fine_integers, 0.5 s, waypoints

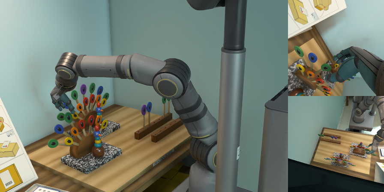R 539 120 217, -3 -36 -93, 100 -8 -1, 46, tips 13 10 105, 18 68 106, 3 69 105. Base. Camera -407 950 717, 56 -75 -35, -81 -59 -2
53858,11974,21736,21069,19515,-3942,4606,1275,1003,10470,1768,6847,10556,311,6891,10535,0,0,0

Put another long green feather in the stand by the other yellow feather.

52195,-3751,23352,21181,19895,-3484,4600,1288,976,10469,1762,6915,10573,316,6909,10551,-4,-15,0
